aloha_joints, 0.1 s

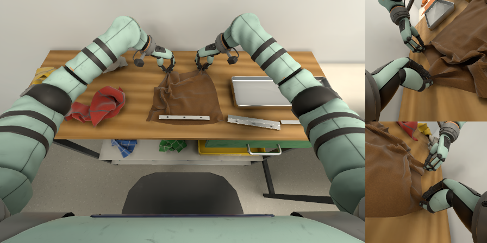R joints 65 34 -37 72 102 -82 -12, 604 -85 873, 1 2 -100, 34 94 2, 0, tips 14 36 103, 17 47 105, 3 47 104. L joints 66 35 -43 75 101 -77 -8, 594 62 873, 1 -3 -100, -35 94 -3, 0, tips 14 -35 103, 17 -47 105, 4 -46 104. Torso joints 213. Base. Head 0 55. Camera 147 0 1313, 43 0 -90, 0 -100 0
[1.155, 0.604, -0.751, 1.307, 1.768, -1.349, -0.143, 0.00, 0.014, -0.035, 0.103, 0.017, -0.047, 0.105, 0.004, -0.046, 0.104, 1.126, 0.588, -0.654, 1.252, 1.777, -1.433, -0.211, 0.00, 0.014, 0.036, 0.103, 0.017, 0.047, 0.105, 0.003, 0.047, 0.104, 0.213, 0.000, 0.000, 0.000, -0.002, 0.960]

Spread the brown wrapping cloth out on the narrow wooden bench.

[1.162, 0.601, -0.746, 1.275, 1.756, -1.336, -0.151, 0.00, 0.014, -0.043, 0.100, 0.017, -0.040, 0.102, 0.004, -0.045, 0.103, 1.140, 0.580, -0.651, 1.213, 1.770, -1.425, -0.214, 0.01, 0.014, 0.043, 0.100, 0.017, 0.039, 0.102, 0.003, 0.045, 0.103, 0.213, 0.000, 0.000, 0.000, -0.004, 0.960]
